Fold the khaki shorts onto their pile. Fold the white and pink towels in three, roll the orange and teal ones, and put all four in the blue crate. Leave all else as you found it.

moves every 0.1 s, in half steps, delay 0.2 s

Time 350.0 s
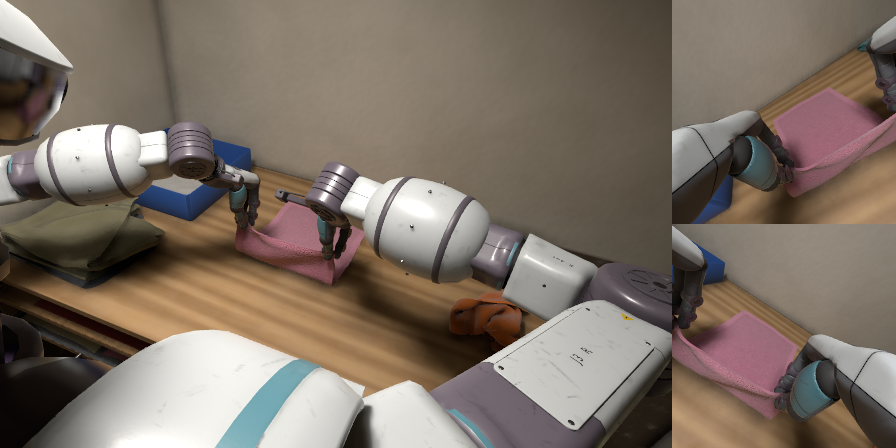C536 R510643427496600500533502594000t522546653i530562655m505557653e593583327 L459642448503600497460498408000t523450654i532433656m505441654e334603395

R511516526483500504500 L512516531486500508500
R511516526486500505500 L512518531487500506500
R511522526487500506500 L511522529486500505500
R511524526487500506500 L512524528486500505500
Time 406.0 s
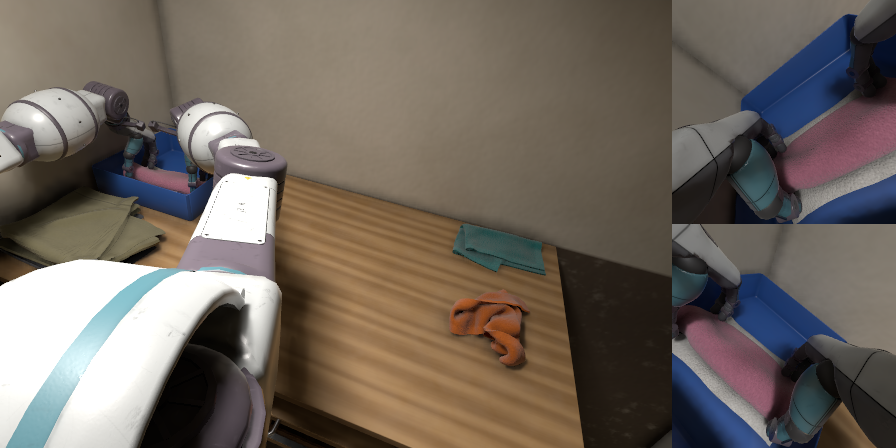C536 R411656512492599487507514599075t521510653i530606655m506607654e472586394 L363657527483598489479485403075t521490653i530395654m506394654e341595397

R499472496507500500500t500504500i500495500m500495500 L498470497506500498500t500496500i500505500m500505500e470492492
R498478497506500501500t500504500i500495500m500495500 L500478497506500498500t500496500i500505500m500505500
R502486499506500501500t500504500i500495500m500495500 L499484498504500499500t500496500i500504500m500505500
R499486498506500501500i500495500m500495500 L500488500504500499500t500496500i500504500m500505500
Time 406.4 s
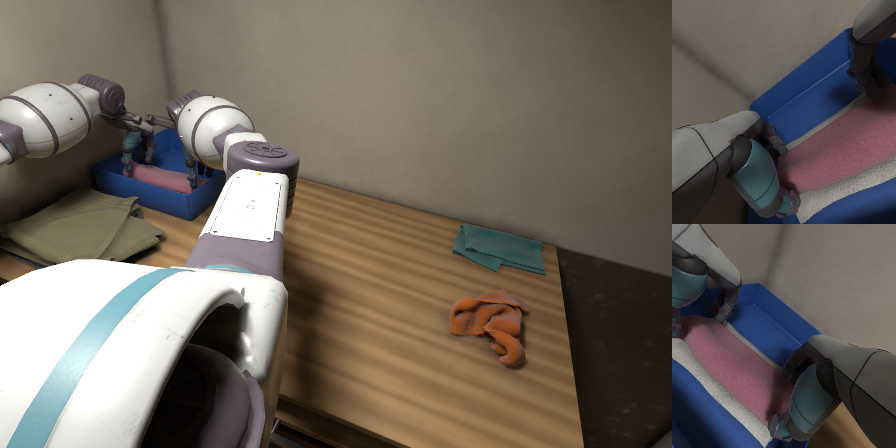C536 R411650512493599491507509599062t521517653i530600655m506599654e478584395 L363650527484599494479490403061t522483653i530403654m506401654e335595396

R499490498506500501500t500504500i500495500m500495500 L500490500506500498500t500496500i500504500m500504500
R497490500506502501500i500495500m500495500 L499490498t500496500i500504500m500504500
R496490498504502499500t500504500i500495500m500495500 L498490497503500498500t500496500i500504500m500504500
R495490496504502499500t500504500i500495500m500495500 L499490498503500498500t500496500i500504500m500504500
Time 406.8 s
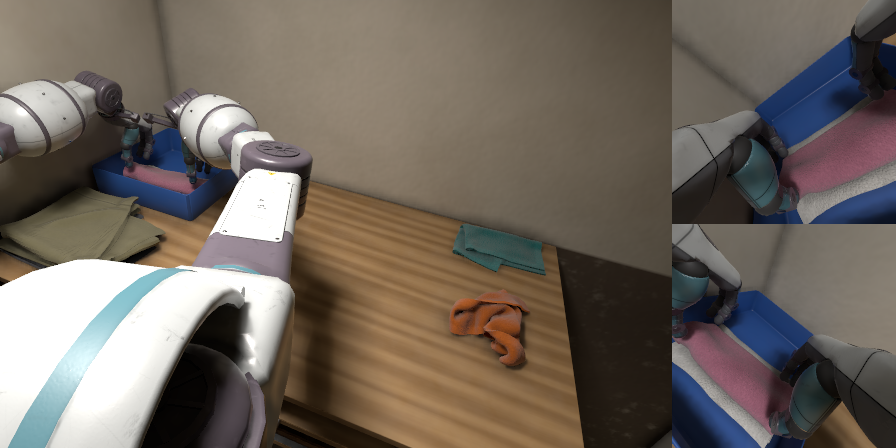C536 R411647512492600495508505600052t521521653i530593655m506593654e483584395 L363647527485599498479494402051t522479653i530407654m506407654e331595394

R498494497506502501500t500504500i500495500m500495500 L497494500504500499500t500496500i500504500m500504500
R496496498506502501500t500504500i500495500m500495500 L500494500504500499500t500496500i500504500m500504500
R496498498506502501500t500504500i500495500m500495500 L499496498504500499500t500496500i500503500m500504500
R494496499503502500500t500504500i500495500m500495500e504492499 Lt500496500i500503500m500504500
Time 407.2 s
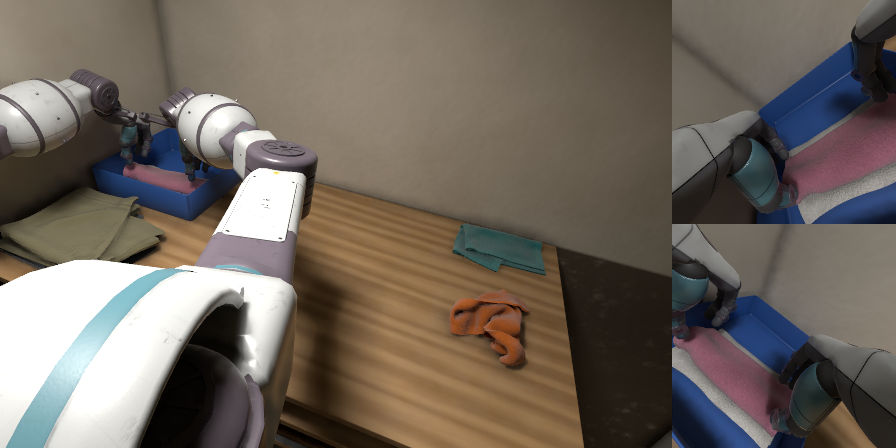C536 R410645512492600500509501600042t521525653i530587655m506587654e485583395 L362645527486599500479497402042t522474653i530412654m506411654e329595393

R497500500503502500500t500504500i500495500m500495500 L497500500502500499500t500496500i500503500m500504500
Rt500504500i500495500m500495500 Lt499496500i500503500m500504500
R499502498t500504500i500495500m500495500 L500500500t499496500i500503500m500504500
Rt500504500i500495500m500495500 Lt500496500i500503500m500504500
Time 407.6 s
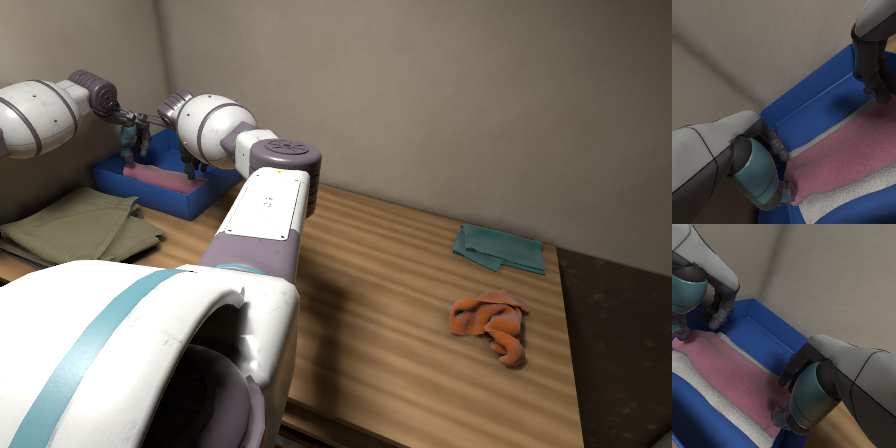C536 R410644512491600503511498599031t522530653i530581655m506581654e486582395 L362645527486599503479500402033t522470653i530416654m506416654e327596392

Rt500505500i500495500m500495500 Lt500496500i500503500m500504500
Rt500505500i500495500m500495500 Lt500496500i500503500m500504500
Rt500505500i500495500m500495500 Lt500496500i500503500m500504500
Rt500505500i500494500m500495500 Lt500496500i500503500m500504500
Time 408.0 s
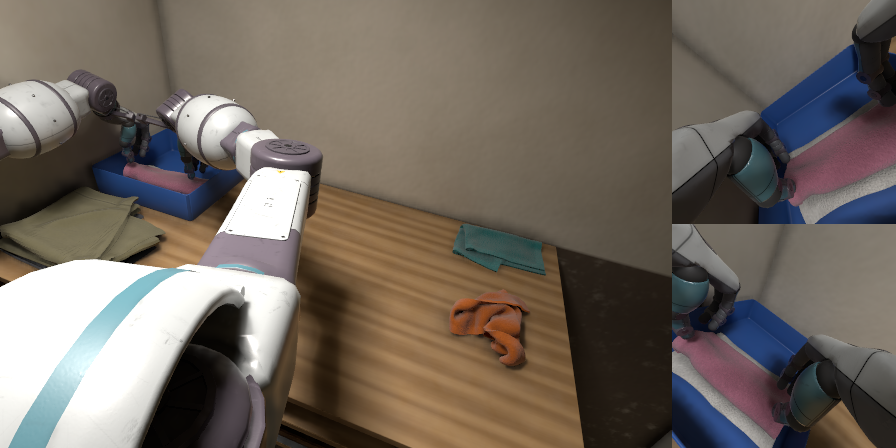C536 R409644512491600503511498599022t522534653i530576655m506576655e487582395 L362645527486599503479500402025t521466653i530419654m506420654e327596392

Rt500505500i500494500m500495500 Lt500496500i500504500m500504500
Rt499505500i500494500m500495500 Lt500496500m500504500
Rt499505500i500495500m500495500 Lt500496500i500504500m500504500
Rt500505500 Lt500496500i500504500m500504500
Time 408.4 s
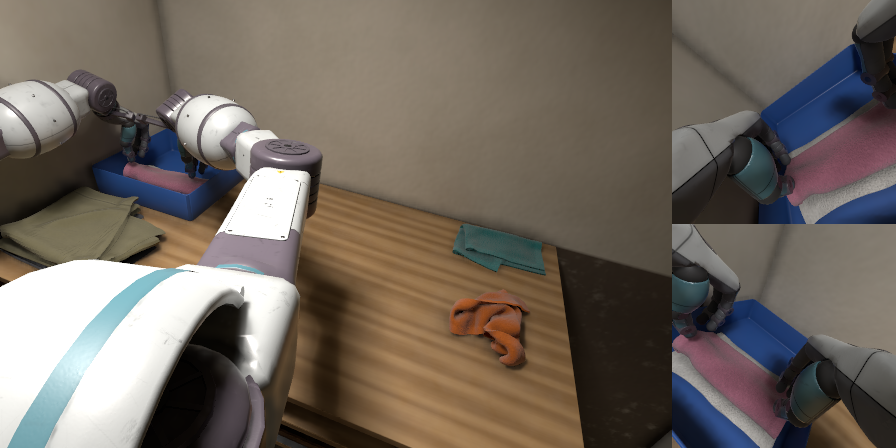C536 R409644511491600503511498599008t522540653i530569655m506569655e486582395 L362645527486599503479500402015t522461653i530424654m506426654e327596392

Rt500505500 Lt500496500i500504500m500504500
Rt500505500 Lt500496500i500504500m500504500
Rt500505500 Lt500496500i500504500m500504500
Rt500504499i500498499m500499499 Lt500496500i500504500m500504500
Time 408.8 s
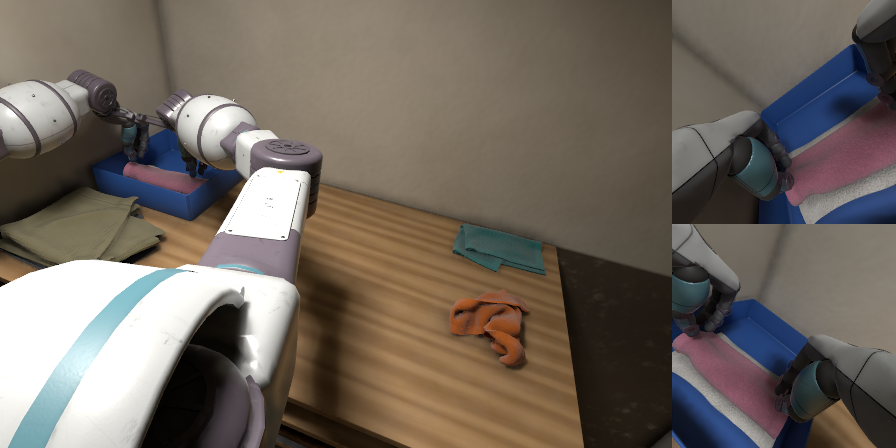C536 R409644511491600503511498599000t521546653i530564655m506564655e486582395 L362645527486599503479500402006t522456653i530428654m506431654e327596392

Rt502514495i499490496m500495498 Lt499496500i500504500
Rt502514495 Lt499496500i500504500
Rt501508497i500494497m500498499 Lt500496498i500503499m500501499
Rt501501500i500498499m500502501 Lt502485495i500510496m500505498
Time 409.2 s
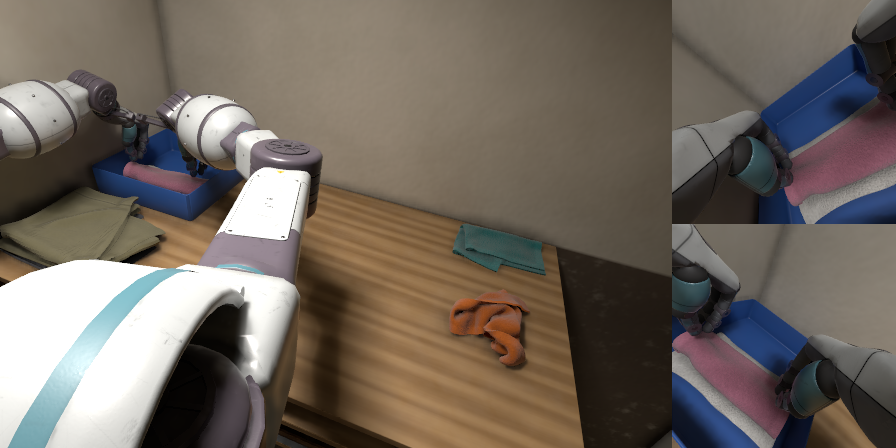C536 R409644511491600503511498599000t521550653i530564655m506563654e486582395 L362645527486599503479500402000t522451653i530433654m506435654e327596392

Rt500500499i501498499 Lt503473488i499518492m500509495
R500502497i500498499m500501500 L499502498t502481493i499513495m500506498
R498504494 L497504495t502489496i500508497m500502499
R497506492 L497504492t501498499i501503499m500499501
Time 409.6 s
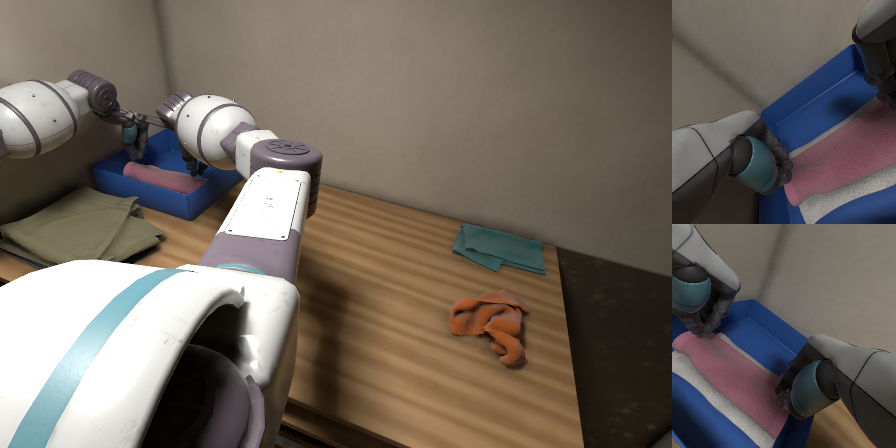C536 R409644511491600503511498599000t521550653i530565655m506562654e486582395 L362645527486599503479500402000t521448652i530435654m506438653e327596392

R497506492t501502500 L497506492t501501500i501500500m500498501
R497506492 L496508491
R497508492 L496510491
R498508494 L495508493
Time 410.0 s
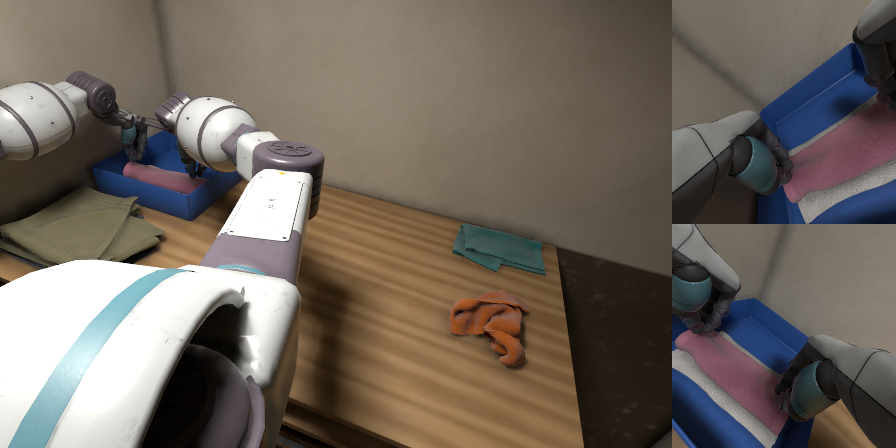C536 R409645510491600503511498599000t521549652i530564654m506563654e487583395 L362645526486599503479500402000t521448652i530435654m506438653e325597391

R499508496 L498508497
R500508497 L502508499
R500510500 L503508500
R502508503t501503499i500497499 L502508503
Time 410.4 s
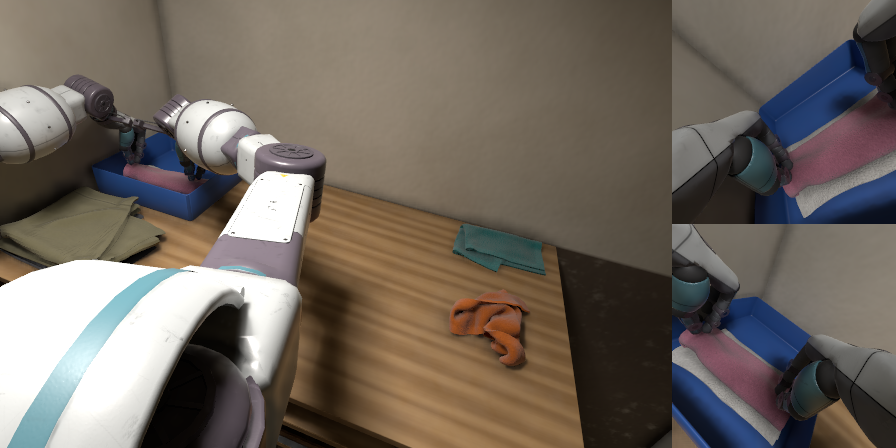C536 R408647509491600503511498599000t521549653i530564654m506563654e488584395 L361647524486599503479500402000t521449652i530434655m506437654e324598390

R502508506 L501508504i500502500
R502508506 L502508506t501492498i500506498m500503499
R502510506t501502500 L502508506t503479492i499514494m501507497
R503510508 L503510508t505468485i498522489m501511494
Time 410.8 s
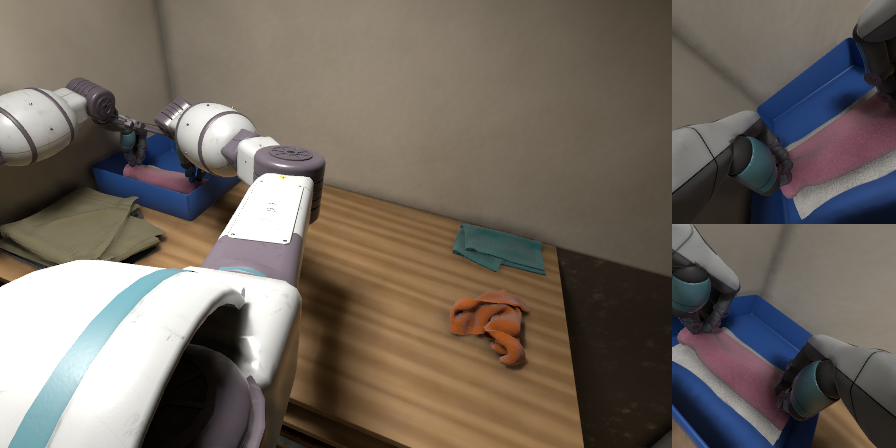C536 R409649509491600503511498599000t521550652i530564654m506563654e488585395 L361649525486599502479500402000t521449652i530434655m506437654e325599390

R503510508 L503510508
R503510508t502515495i499486496m501494498 L504508509
R503508508t504527489i498478492m501490496 L504508509m501508496
R503508508t505532485i498475489m501489495 L505508507
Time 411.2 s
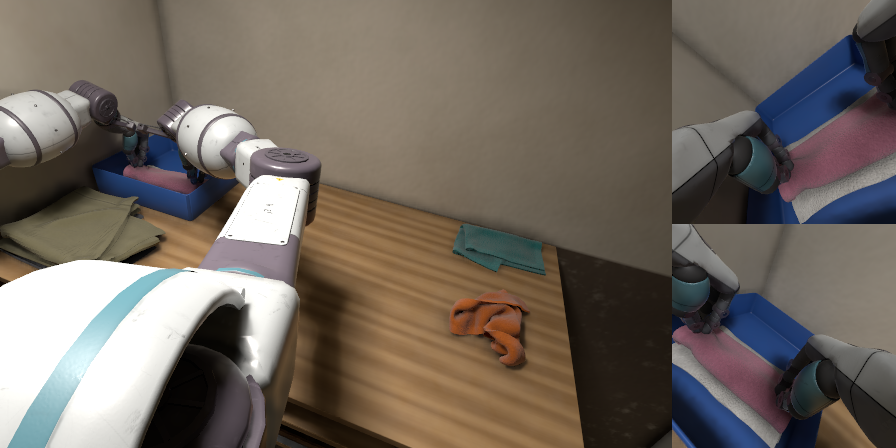C536 R409650511491600503511498599000t521550653i530564654m506563654e486586394 L362651526486599502479499402000t521446651i531436654m506440653e327599391

R503508508t505532485i497476488 L502510506
R503510508m501491496 L502510506
R503508508 L503510508
R503510508 L503508508
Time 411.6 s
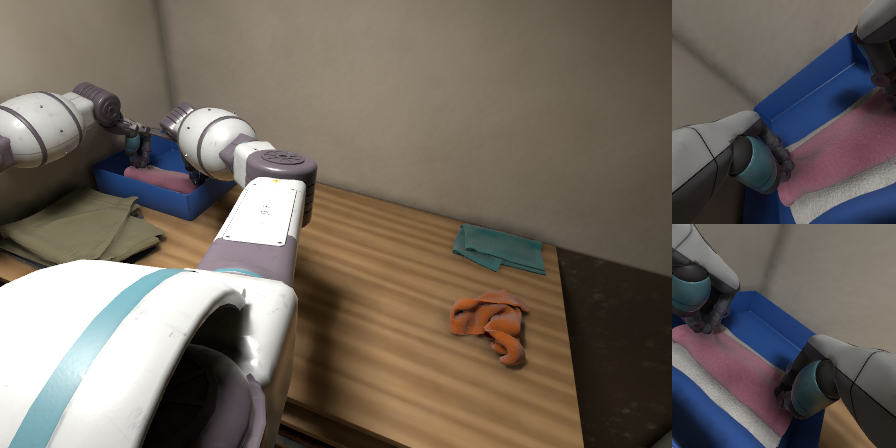C536 R410652512491600503511498599000t520552652i530561654m506559653e484587394 L363653528486599502479499402000t521445651i532436654m505441653e329599392

R502508506m500491495 L503508508
R502510506 L502510506
R502510506 L501512504
R502510506 L502510506
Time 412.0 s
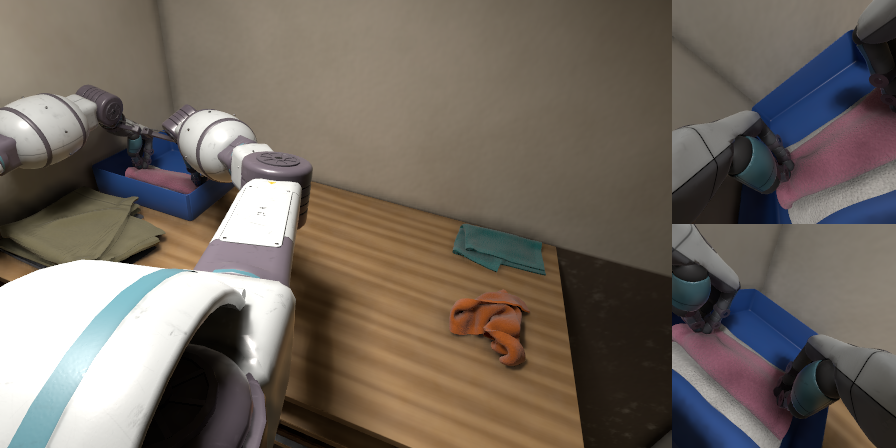C536 R410654514491600503511498599000t520552652i531561654m507559653e483588394 L363654529486599503479500402000t521445651i532436654m505441653e332599393

R502508506 L502510506
R503510505 L502510506
R503510505 L502510506
hold
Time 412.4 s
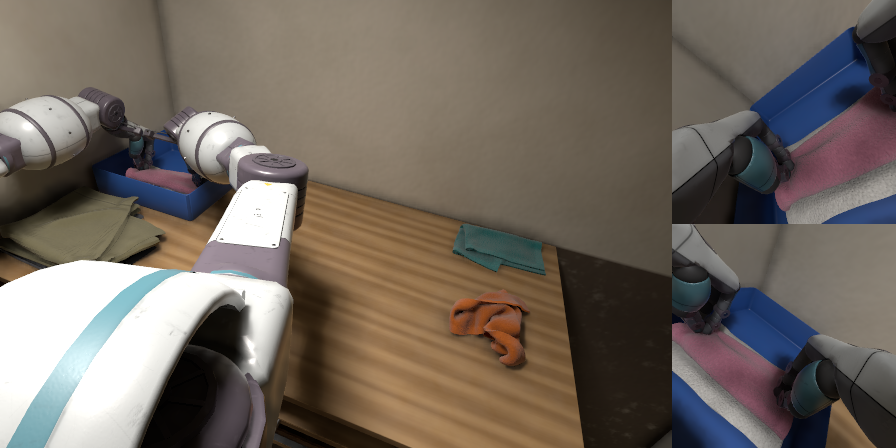C536 R411656515491600503511498599000t520552652i531561654m507558653e481589394 L363656530486599503479500402000t521445651i532436654m505441653e334600394

hold
R501504502
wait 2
Rt505531486i497478490m500493496 Lt505473487i496519491m501506496
R502500503t503516492i498491495m499504499 L500500503t503487494i497508495m500496499
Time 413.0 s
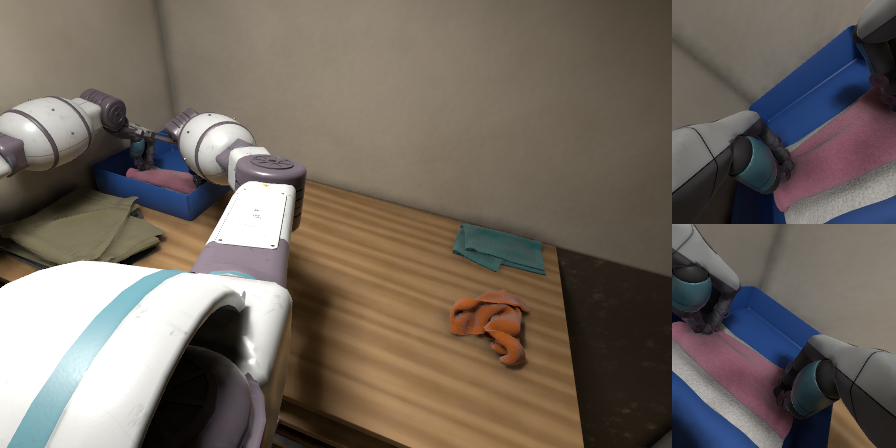C536 R411657515491600503511498599000t520552652i531561654m507558653e480589394 L364657531486599503479500402000t521445651i532436654m505441653e335600394

R502494503t501490500i500513500m499517502 L500494503t501514501i498487501m500479503
R502490503t502479501i501528501m500529502 L502490503t501523503i497474503m500475503
R502488503t502472502i501528500m500527503 L501486504t501534503i499478501m500474503
R501484504497500500500t501472501i499523500m501522500 L502484503t501531502i498478500m501483500
